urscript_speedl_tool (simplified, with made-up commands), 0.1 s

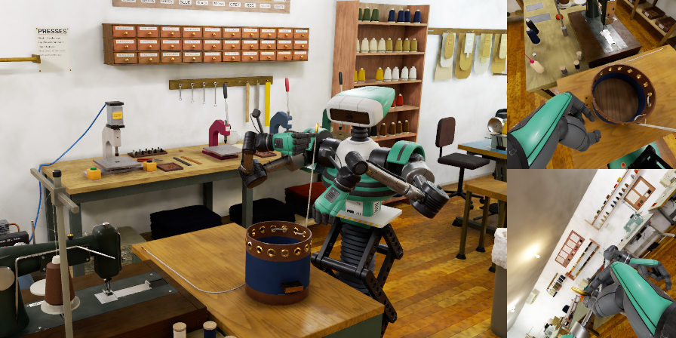R 207 338 1747, 97 -11 23, 22 -7 -97, 0, tips 15 36 124, 17 55 126, 7 45 63, -10 43 56, -22 42 51. L 229 570 1587, 5 82 57, 76 -41 51, 8, tips 15 -30 124, 15 -64 126, 6 -43 74, -9 -40 66, -21 -39 60. Base. Camera 1708, 0 25 97, 100 -2 0

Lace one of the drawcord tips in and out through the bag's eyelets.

right: speedl(in_tool([0.232, 0.001, 0.067, -0.11, 0.33, -0.19]), a=5)
right: rq_move(255)
right: set_thumb([0.000, 0.000, 0.000])
right: set_index([0.000, 0.000, 0.000])
right: set_middle([0.000, 0.000, 0.000])
right: set_ring([0.000, 0.000, 0.000])
right: set_little([0.000, 0.000, 0.000])
left: speedl(in_tool([-0.017, -0.008, -0.019, 0.06, -0.12, 0.22]), a=5)
left: rq_move(235)
left: set_thumb([0.000, 0.000, 0.000])
left: set_index([0.000, 0.000, 0.000])
left: set_middle([0.000, 0.000, 0.000])
left: set_ring([0.000, 0.000, 0.000])
left: set_little([0.000, 0.000, 0.000])
set_base([0.000, 0.000, 0.00])
